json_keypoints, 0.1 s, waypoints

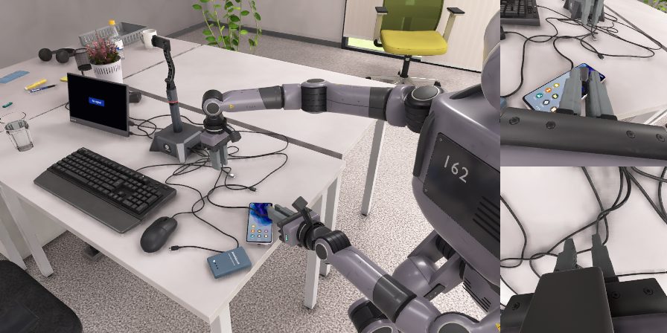R 475 -597 54, -1 0 -100, -81 -58 1, 24. L 405 -307 69, 26 -94 -22, -96 -27 0, 12. Camera 692 398 752, -25 -78 -58, -95 33 -3
{"right": {"points": [476.9, -597.8, 174.4, 493.2, -584.7, 54.2, 457.6, -610.2, 54.6]}, "left": {"points": [373.8, -194.0, 95.5, 389.2, -311.1, 68.9, 420.5, -302.5, 68.8]}}

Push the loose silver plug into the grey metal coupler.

{"right": {"points": [476.8, -598.1, 176.0, 493.3, -584.6, 55.9, 457.7, -610.0, 56.1]}, "left": {"points": [374.2, -194.6, 96.5, 395.9, -309.8, 69.0, 415.1, -304.4, 68.9]}}
